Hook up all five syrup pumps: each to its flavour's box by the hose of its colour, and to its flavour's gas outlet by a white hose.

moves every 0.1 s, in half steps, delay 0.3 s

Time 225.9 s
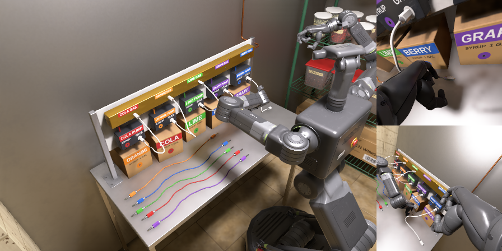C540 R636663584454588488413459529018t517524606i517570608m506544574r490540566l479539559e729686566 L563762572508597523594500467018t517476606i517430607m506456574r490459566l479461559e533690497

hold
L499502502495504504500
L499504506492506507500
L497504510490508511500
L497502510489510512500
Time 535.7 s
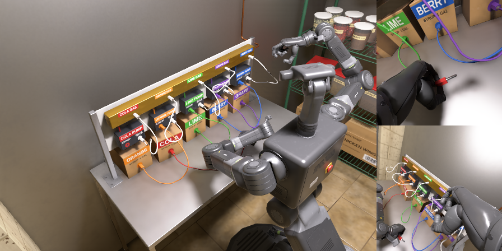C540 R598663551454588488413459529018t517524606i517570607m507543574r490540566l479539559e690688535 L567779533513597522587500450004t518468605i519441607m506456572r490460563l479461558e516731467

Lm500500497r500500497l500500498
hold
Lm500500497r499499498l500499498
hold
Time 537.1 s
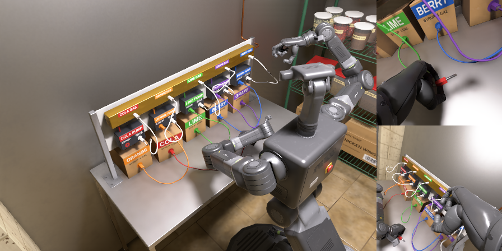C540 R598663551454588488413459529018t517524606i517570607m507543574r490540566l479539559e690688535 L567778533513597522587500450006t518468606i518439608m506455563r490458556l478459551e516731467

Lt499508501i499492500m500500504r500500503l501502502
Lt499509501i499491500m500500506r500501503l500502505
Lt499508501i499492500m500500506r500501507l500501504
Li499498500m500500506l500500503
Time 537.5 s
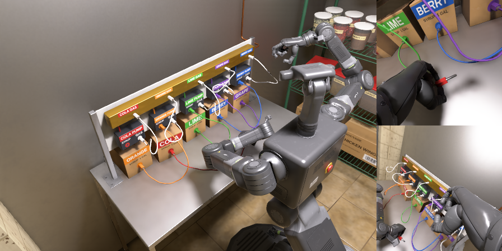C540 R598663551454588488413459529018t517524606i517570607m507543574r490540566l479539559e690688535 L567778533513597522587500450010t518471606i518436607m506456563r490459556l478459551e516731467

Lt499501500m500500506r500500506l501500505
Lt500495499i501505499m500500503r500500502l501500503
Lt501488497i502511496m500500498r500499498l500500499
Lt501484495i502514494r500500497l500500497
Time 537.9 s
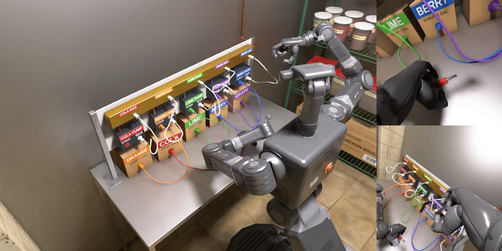C540 R598663551454588488413459529018t517524606i517570607m507543574r490540566l479539559e690688535 L567778533513597522587500450021t517479606i517428607m506457571r490460563l478460556e516731467

Lt500502502i499496502m500500502r500500502l500500501
L498500499t499508503m500500502r500500502l500501502
Lt499510503i498490504m500500502r500500502l500500502
Li499497501m500500501r500500501l500500501
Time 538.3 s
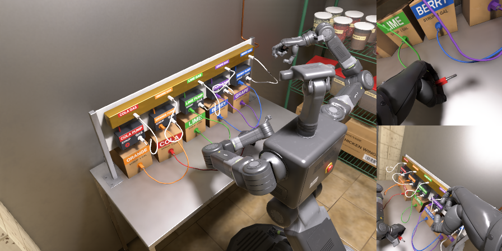C540 R598663551454588488413459529018t517524606i517570607m507543574r490540566l479539559e690688535 L567779533513597522587500450005t518468603i518438604m506457571r490460563l479461556e516731467

hold
hold
Lt500501501i500501501
Lt500497500i500505500
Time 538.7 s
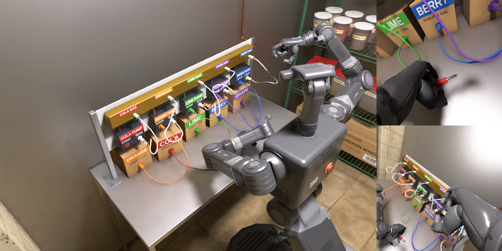C540 R598663551454588488413459529018t517524606i517570607m507543574r490540566l479539559e690688535 L567778533513597522587500450018t517477606i517430607m506457574r490460566l478461559e516731467

Lt500496500
Lt500496500i500505500
Lt500497500i500505500
L498502499t500497500i500505500
Lt500497500i500505500
Lt500497500i500505500
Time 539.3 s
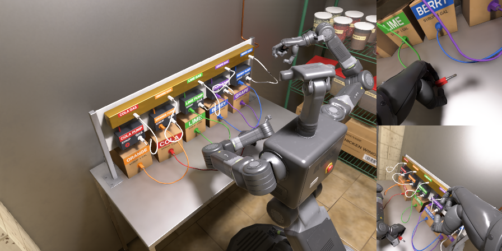C540 R598663551454588488413459529018t517524606i517570607m507543574r490540566l479539559e690688535 L567778533513597522587500450013t517474606i517435608m506457574r490460566l478461559e516731467

Li500502500
Lt500496499i501504498m500500499r500500499
Lt501491496i502509495m500500497r500500497l501500497
Lt501486494i503514492
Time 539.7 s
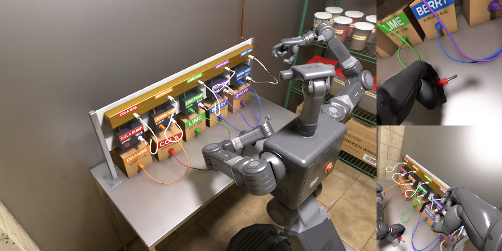C540 R598663551454588488413459529018t517524606i517570607m507543574r490540566l479539559e690688535 L567778533513597522587500450007t517471606i518440608m506457574r490460566l478461559e516731467

Lt501488494m500500497r500500497
Lt501486494i502514493m500500497r500500497l501500498
Lm500500497l500500498
Lt501486493m500500497r500500497l500500498
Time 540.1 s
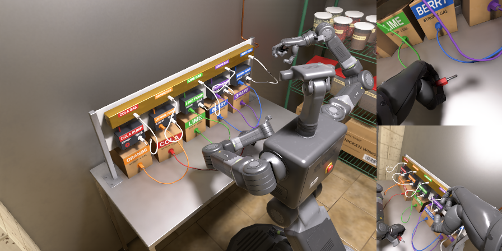C540 R598663551454588488413459529018t517524606i517570607m507543574r490540566l479539559e690688535 L567778533513597522587500450004t518468606i519442606m507457571r491460563l479461557e516731467

Lm500500497l500500498
Li499514493m500500497r499500497l500499498
hold
L501498494t503487492m500499497r500499498l500499498
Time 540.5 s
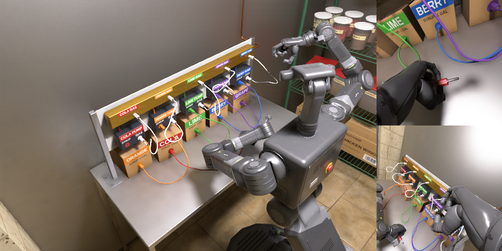C540 R598663551454588488413459529018t517524606i517570607m507543574r490540566l479539559e690688535 L567778533513597522587500450003t517467606i523442607m507457567r491460560l479461554e516731467

L508488480
L516476465t503488493i503513494r500499499l500499499
L516462456t501492495i501509496m500499499r499499499l500499499
L511454452t501495497i501507498
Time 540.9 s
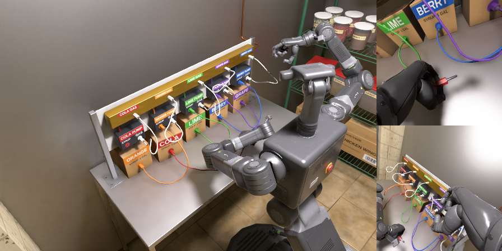C540 R598663551454588488413459529018t517524606i517570607m507543574r490540566l479539559e690688535 L568778532513597521587500450003t518467606i518442607m507456564r490460557l478460552e516731467

L503448450498498499500t500494496i500508497r500498499
L496444451496496498500t501492495i502509496e488478505
L489440452493490496500t500490494i502511494e476432521
L479434449491484495500t501489493i503512493e466390532
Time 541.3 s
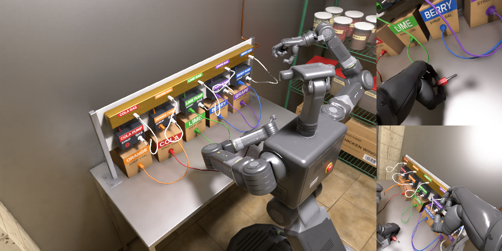C540 R598663551454588488413459529018t517524606i517570607m507543574r490540566l479539559e690688535 L571770523513597522587500450004t519468607i518441608m507455563r490459556l478459551e516732466

L470430444488480494500t501487492i503513492e462374525
L461428440487478491500t501486492i502515492e461380509
L453424438483474489500e456392493
R497498496 L447424437481470488500t503486492e450402479
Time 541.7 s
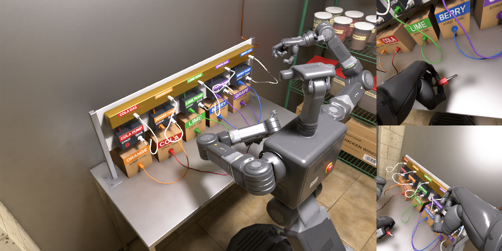C540 R598663551454588488413459529018t517524606i517570607m507543574r490540566l479539559e691688535 L568758513514597519590495458004t518467606i521442608m507455563r490457556l478459551e510719469

L440424438481468488500e449400465
L433428438481468488500e442396447
Re502502501 L430432439480468487500e443392432
L429438441480468487500e447392419
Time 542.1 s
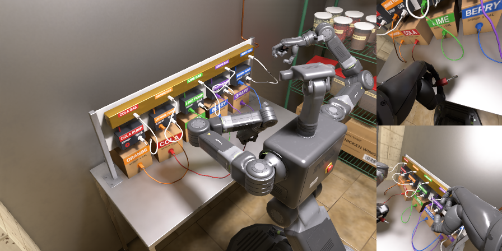C540 R598663551454588488413459529018t517524606i517570607m507543574r490540566l479539559e690688535 L558743500518598511596485477004t518467607i519442608m507455563r490457556l478459551e501697468

L426440442480466485500e455394405
L424448443486466484500e456410389
L426454446496468482500e454438380
L429462450506472480500t502487492i502513493e451474373
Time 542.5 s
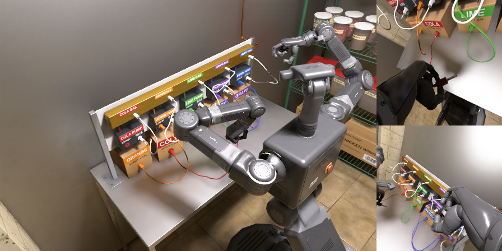C540 R598663551454588488413459529018t517524606i517570607m507543574r490540566l479539559e690688535 L544729487525597503597475501004t518467607i519442607m507455563r490457556l478459551e488675454

L433470452513474480500t502492495i501508497
L432474454518474478500t501494496i500506498
L431478455522474480500i501506498
L430482457521474481500i501507497
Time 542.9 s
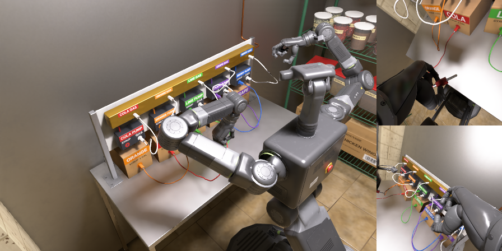C540 R598663551454588488413459529018t517524606i517570607m507543574r490540566l479539559e691688535 L530720477537593509590462522004t518467607i519442607m507455563r490457556l478459551e478662429

L430484457519474481500
L427488458520474479500
L423492458520474479500
L417494460521474481500
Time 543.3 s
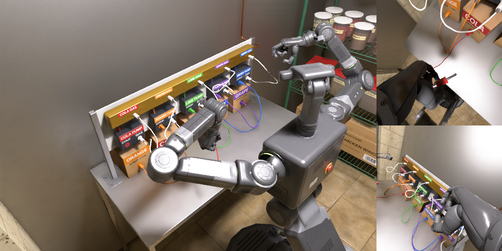C540 R598663551454588488413459529018t517524606i517570607m507543574r490540566l479539559e691688535 L515716468546583531578445531004t519467606i518441609m507455563r490457556l478459551e471670400

L415500461521472481500
L408504464521472481500
L403508466519474481500
L397514469518478482500
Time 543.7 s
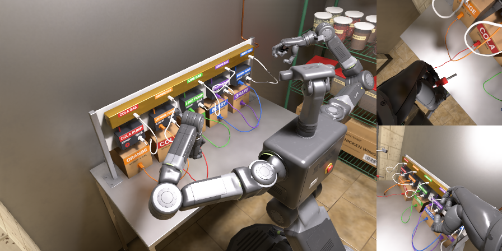C540 R598663551454588488413459529018t517524606i517570607m507543574r490540566l479539559e691688535 L499714460550570552562430535004t519467606i518441609m507455563r490457556l478459551e474681374

L393520476514482487500
L393522485509488491500
L396524496t500493496i502509495
L402526506t500492495i502511494
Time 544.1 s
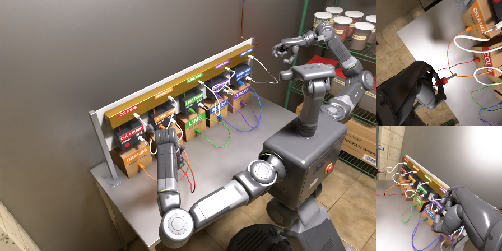C540 R598663551454588488413459529018t517524606i517570607m507543574r490540566l479539559e691688535 L479716454548554569545417534004t519467606i518441609m507455563r490457556l478459551e482689357

L409526516t500490494i502512493
L416522524t501488493i503513493
Re500502500 L421520531t501487492i503514492e472488551
L429516538t501486492i502515491e472486555
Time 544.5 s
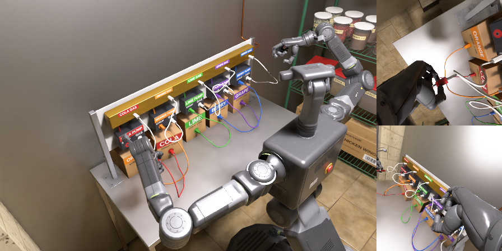C540 R598663551454588488413459529018t517524606i517570607m507543574r490540566l479539559e691688535 L457721453547551572541415533004t519467606i518441608m507455563r490457556l478459551e482690357

L438510542e474488559
L449508543t502486493i502516491
L459504540t502487494i502515492
L472502528t502488494i502514493
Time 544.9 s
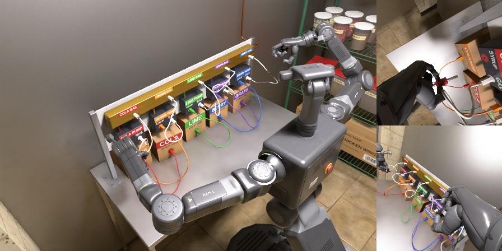C540 R598663551454588488413459529018t517524606i517570607m507543574r490540566l479539559e691688535 L441725460547551572542415533003t518466606i520441608m507455563r490457556l478459551e476688368

L486500513t501493496i502510496
Lt501494497i502509497
Li502509496
Lt500493496
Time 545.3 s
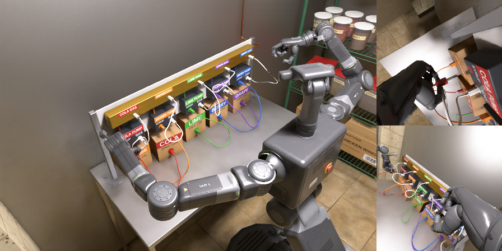C540 R598663551454588488413459529018t517524606i517570607m507543574r490540566l479539559e691688535 L433726467547551572542415533004t518467606i518442608m507455563r490457556l478459551e472687379

hold
hold
L501498503
hold
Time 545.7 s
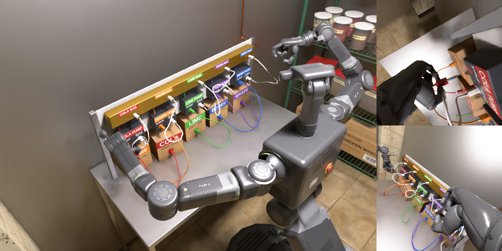C540 R598663551454588488413459529018t517524606i517570607m507543574r490540566l479539559e691688535 L433726467547551572542415533004t518467607i519441609m507455563r490457556l478459551e471687379

hold
hold
L495498511497496496500
L488496519492494494500
L485496524490494493500
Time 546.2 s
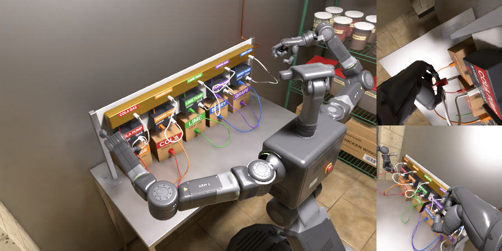C540 R598663551454588488413459529018t517524606i517570607m507543574r490540566l479539559e691688535 L433726467547551572542415533004t517467607i519441609m507455563r490457556l478459551e471687379

L485496524492494494500
L488496519496496495500
L492498512496498498500
L494498508
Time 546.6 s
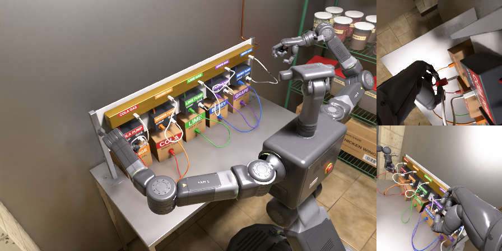C540 R598663551454588488413459529018t517524606i517570607m507543574r490540566l479539559e691688535 L431725470546553571538415538004t517467607i519441609m507455563r490457556l478459551e470686385

L495498506
L495498506
L495498506
L495498506
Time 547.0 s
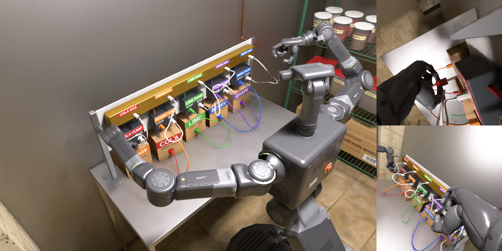C540 R598663551454588488413459529018t517524606i517570607m507543574r490540566l479539559e691688535 L429725473546554571535416541004t517467607i519441609m507455563r490457556l478459551e469686390

L495498506
hold
L499498502
hold
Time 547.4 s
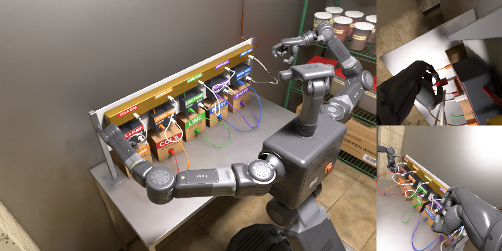C540 R598663551454588488413459529018t517524606i517570607m507543574r490540566l479539559e691688535 L428725474546554571535416541004t517467607i519441609m507455563r490457556l478459551e469685393

hold
L497496505t501491495i501511494
L495494511t502487493i502515491
L494496512
L493496514
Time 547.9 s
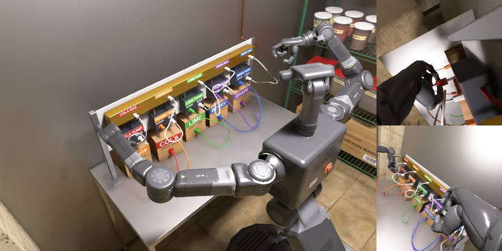C540 R598663551454588488413459529018t517524606i517570607m507543574r490540566l479539559e691688535 L428725475546554571535416541004t517467607i519441609m507455563r490457556l478459551e469685394

L489494517t502484491i502517490
L488494519t503481489i502520487
L487494520t503479487i503522485
L486492522t504477485i505524483
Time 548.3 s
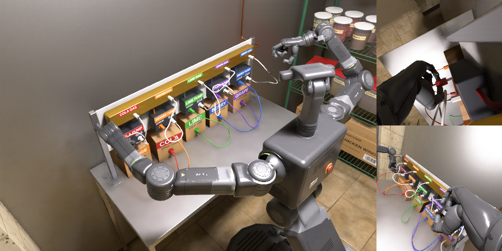C540 R598663551454588488413459529018t517524606i517570607m507543574r490540566l479539559e691688535 L427725476546554571535416541004t517467606i520442608m507455563r490457556l478459551e468685396

L486492522t506475483i506526481
L484490526t507474483i507527480
Lt507475483
Li507528479
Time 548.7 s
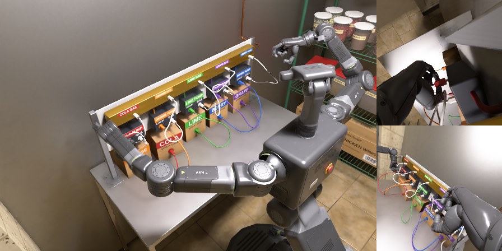C540 R598663550454588488413459529018t517524606i517570607m507543574r490540566l479539559e691688535 L425725478546554570534416542002t514465605i518441608m507455563r490457556l478459551e468685400

hold
hold
hold
L491492518
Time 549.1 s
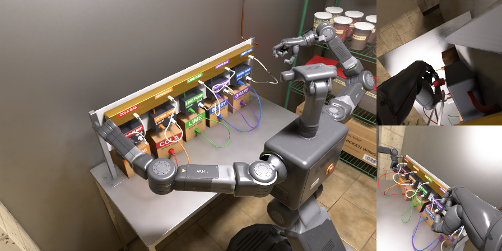C540 R598663550454588488413459529018t517524606i517570607m507543574r490540566l479539559e690688535 L425725479546554571534416542001t512463604i518440609m507455563r490457556l478459551e468685403

L494494517
L494494515
L497494514
L495494518
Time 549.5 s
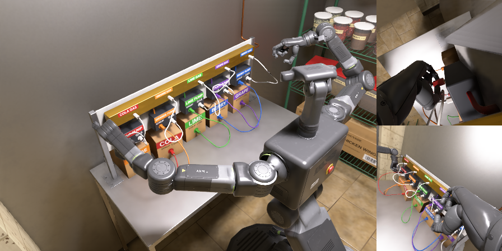C540 R598663550454588488413459529018t517524606i517570607m507543574r490540566l479539559e690688535 L425725479546554571534416542001t512463604i518440609m507455563r490457556l478459551e468685403

L491494522
L488494523
L488494523
L489494521
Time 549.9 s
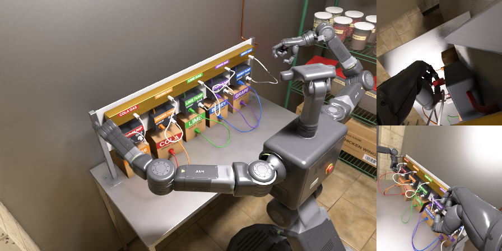C540 R598663550454588488413459529018t517524606i517570607m507543574r490540566l479539559e690688535 L424725479546554571534416542001t512463604i518440609m507455563r490457556l478459551e468685402

L490492520
hold
hold
hold
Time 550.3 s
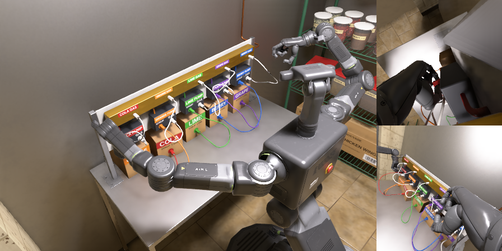C540 R598663550454588488413459529018t517524606i517570607m507543574r490540566l479539559e691688535 L423725481546554571534416542001t512463604i518440609m507455563r490457556l478459551e468685405

L497494510e500488496
L501496503
L501496498
L503496495
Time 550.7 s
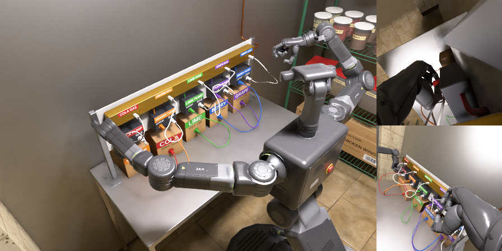C540 R598663550454588488413459529018t517524606i517570607m507543574r490540566l479539559e690688535 L423725481546554571534416542001t512463604i518440609m507455563r490457556l478459551e468685406

hold
hold
hold
L504496497
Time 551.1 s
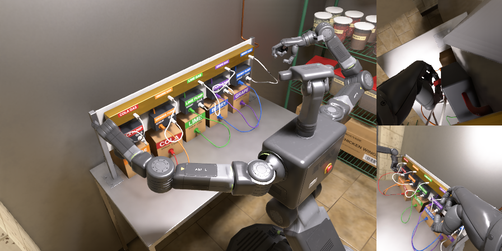C540 R598663551454588488413459529018t517524606i517570607m507543574r490540566l479539559e690689535 L423725481546554571535416541001t514463604i518440609m507455563r490457556l478459551e468684403

hold
L503496495
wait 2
L501498498t506479488i506526481m500500501r500500501l500500501
L502498501t505490496i503513491m500501505r500501504l501501503
Lt503506501i500497498m500502510r500502508l501502507
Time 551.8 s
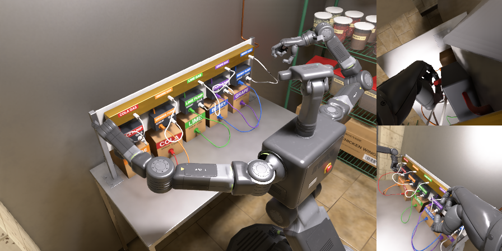C540 R598663551455588488413459529018t517524606i517570607m507543574r490540566l479539559e690689535 L423725481546554571535416541001t514463604i518440609m507455563r490457556l478459551e468684402

Lt502510502i498490499m500500508r500501506l500501504
L500496496t502513503i497489499m500500506r500501502l500501502
L498492486i498492500r500500502l500500502
L498490477t500504500i499498500
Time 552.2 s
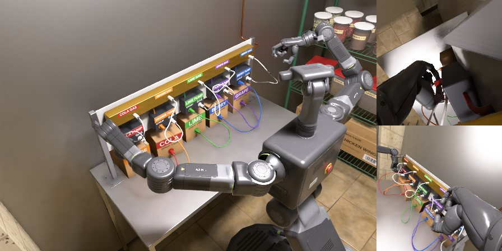C540 R598663551454588488413459529018t517524606i517570607m507543574r490540566l479539559e690689535 L424725480546554571535416541004t516467605i519438608m507457570r490459562l479460556e468684402

L500486469t500500499
L504484462r500500502l500500501
L508484459i500501500l500500501
L511484456501500498500r500501501
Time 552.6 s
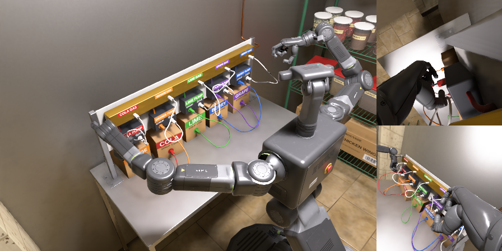C540 R598663551454588488413459529018t517524606i517570607m507543574r490540566l479539559e690689535 L423724478546554571535416541020t517477607i517429608m507456574r490459564l478460558e468684401

L512480455
L504468453l501501501
L496456451501504503500
L490450454503512511500
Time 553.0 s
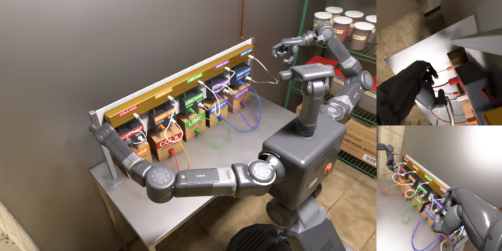C540 R598663551454588488413459529018t517524606i517570607m507543574r490540566l479539559e690689535 L425721470546553571535416541018t517477607i517430608m507456574r490459566l478460559e469684392

L488448462507518517500
L490446468509524522500
L493446474510528525500
L498448479510528525500
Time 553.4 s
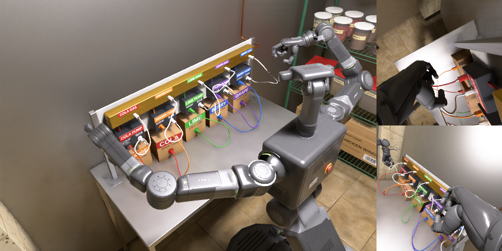C540 R598663551454588488413459529018t517524606i517570607m507543574r490540566l479539559e690689535 L424712459547554570541417537018t517476607i517430608m507456574r490460566l479461560e470682385

L501452480510528525500
L505452482510528525500e510488476
L507454486510528525500
L510456489510528525500
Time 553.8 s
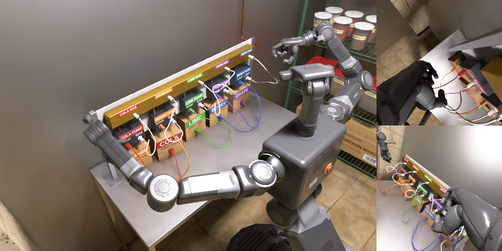C540 R598663551454588488413459529018t517524606i517570607m507543574r490540566l479539559e690689535 L423701454550558564561424522018t517476607i517430608m507456574r490460566l479461560e472680381

L514458491510528525500
L516460490512528524500
L520462492512528524500
L523462494510528525500
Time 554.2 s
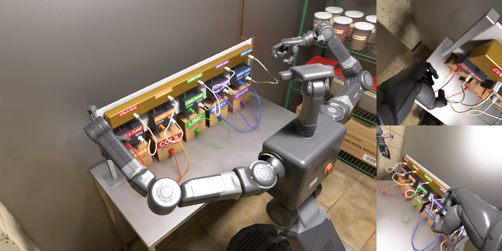C540 R598663551454588488413459529018t517524606i517570607m507543574r490540566l479539559e690689535 L425692450551564558577436503018t517476607i517430608m507456574r490460566l479461560e473679377

L527464496510528525500
L530466498510528525500
L533468497510528525500
L537468499510528525500
